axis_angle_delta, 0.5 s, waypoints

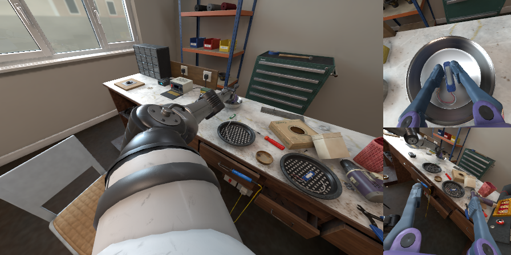R 398 -70 242, 32 91 -25, 95 -32 6, 100. L 604 824 34, 55 56 -62, 71 -70 1, 15. Camera 65 81 496, 22 73 -64, 96 -29 0

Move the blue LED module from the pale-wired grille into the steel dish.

right position: 0.0 0.0 0.0
left position: -0.1 0.1 0.1; rotation: 0.34 0.94 0.08 0.5; gripper: 3.4
